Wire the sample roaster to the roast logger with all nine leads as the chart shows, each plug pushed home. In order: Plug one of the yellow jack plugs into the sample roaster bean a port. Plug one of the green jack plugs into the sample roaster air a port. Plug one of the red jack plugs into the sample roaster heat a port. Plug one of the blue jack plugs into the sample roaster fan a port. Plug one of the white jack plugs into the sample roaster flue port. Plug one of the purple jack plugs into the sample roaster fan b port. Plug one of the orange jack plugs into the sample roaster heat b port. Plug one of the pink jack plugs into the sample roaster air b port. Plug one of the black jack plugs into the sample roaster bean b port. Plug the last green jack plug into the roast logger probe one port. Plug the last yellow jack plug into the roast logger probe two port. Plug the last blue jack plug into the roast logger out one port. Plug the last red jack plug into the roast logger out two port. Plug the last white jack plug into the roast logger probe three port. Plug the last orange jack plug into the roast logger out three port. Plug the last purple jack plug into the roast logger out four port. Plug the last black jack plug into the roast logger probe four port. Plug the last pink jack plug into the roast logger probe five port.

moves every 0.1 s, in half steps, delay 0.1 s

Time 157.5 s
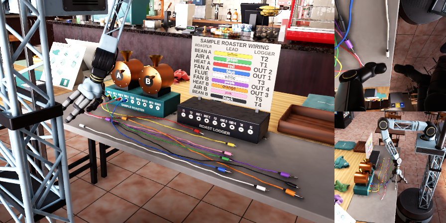C521 R411627568462591516446492416017t500479658i530623658m500519660r470624657e466457593

hold
hold
hold
R495516504
R489536510500498500500
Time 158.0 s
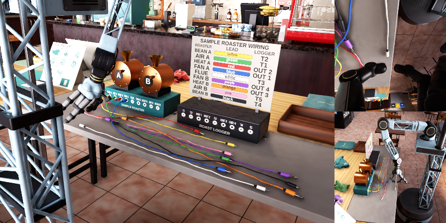C521 R411627568462591516445492417017t500479658i530623658m500519660r470624657e466457593

R485558514
R481568516500496500500
R482568515
R484558511e492558502
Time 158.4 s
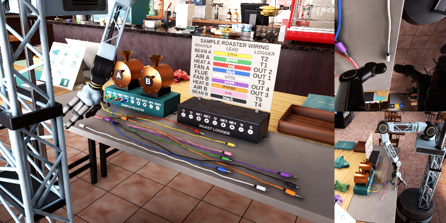C521 R409637571461591515447492416017t500479658i530623658m500519660r470624657e463466595

R489542507e501542498
R492526505e496528500
R498510503e495508501
R500504500e497504501
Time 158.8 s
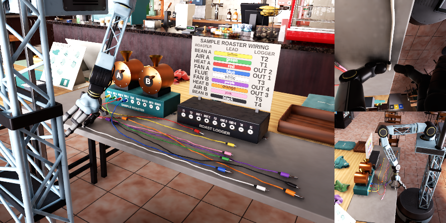C521 R406646573461591515447492415017t500479658i530623658m500519660r470624657e462476595

Re497500501
Rt500502500m500499500
Rt500505500m500495500
hold
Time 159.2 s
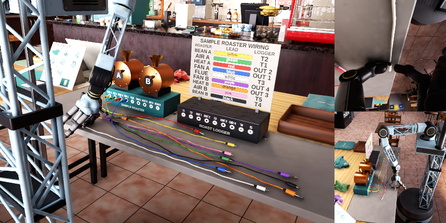C521 R406646573461591515447492415016t500479658i530623658m500519660r470624657e462476595

Rt500504500m500495500
Rt500504500m500495500
Rm500495500
Rt500504500m500495500
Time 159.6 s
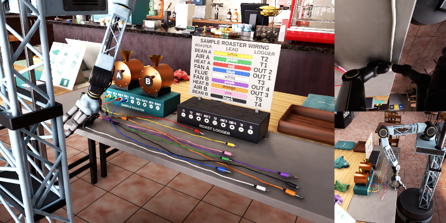C521 R406646573461591515447492415006t500484658i530623658m500513660r470624657e461476595

Rt500501499i500501499m500497498r500499501
Rt500505496i500498502m500490494r500494505
Rt500509493i500494505m500484489r500493506
Ri500491507r500492506
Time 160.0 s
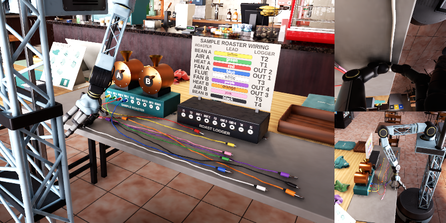C521 R406646573461591515447492415005t500484658i530622660m500512660r470621660e461476595

Rt500511493i500490507m500482489r500492506
Ri500494505r500492506
Ri500498501r500492505
Rr500492505
